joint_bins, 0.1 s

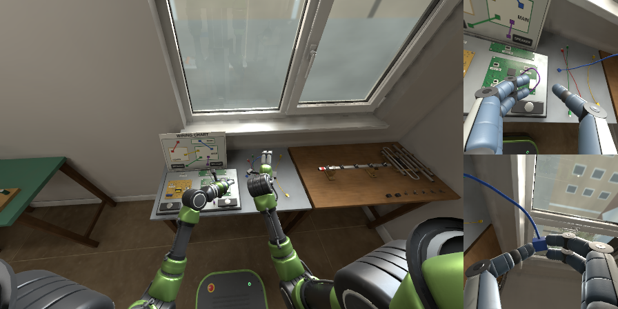R joints -16 -4 125 -36 -83 21, 598 -223 1103, 94 -34 0, 9 24 97, 13, tips 0 -16 129, 12 15 130, -12 14 130. L joints -19 -7 120 40 -57 93, 539 5 986, 69 -18 -70, -1 -97 24, 36, tips 0 27 145, 12 -26 147, -12 -26 147. Torso joints 664. Base. Camera 112 -6 1668, 67 -5 -74, -7 -100 0

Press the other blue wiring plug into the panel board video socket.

129 132 126 128 127 126 0 128 128 128 128 128 128 128 128 128 119 133 118 126 138 128 73 128 128 128 128 128 128 128 128 128 128 128 128 128
